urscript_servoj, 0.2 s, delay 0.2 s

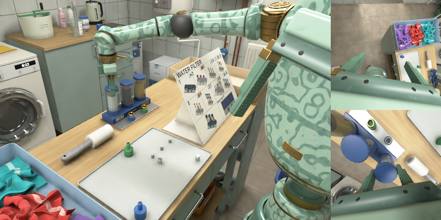R joints 81 58 -90 39 -114 94 -41, 485 -606 149, -2 1 -100, 11 99 1, 57. L joints 123 46 -93 113 127 -103 109, 466 176 443, 41 -7 -91, 13 -98 13, 110. Torso joints 420. Base. Camera 670 315 598, -37 -78 -51, -91 41 3
servoj([1.4070, 1.0036, -1.5656, 0.6824, -1.9913, 1.6480, -0.7154]) # right
rq_move(123) # right
servoj([2.1495, 0.7990, -1.6240, 1.9696, 2.2189, -1.7988, 1.8994]) # left
rq_move(0) # left
set_torso([0.420])
set_base([0.000, 0.000, 0.0000])

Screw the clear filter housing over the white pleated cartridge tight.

servoj([1.3785, 1.0050, -1.5081, 0.6983, -2.0523, 1.6498, 0.1985]) # right
rq_move(136) # right
servoj([2.1483, 0.7977, -1.6240, 1.9671, 2.2183, -1.7985, 1.8981]) # left
set_base([0.000, 0.000, 0.0002])
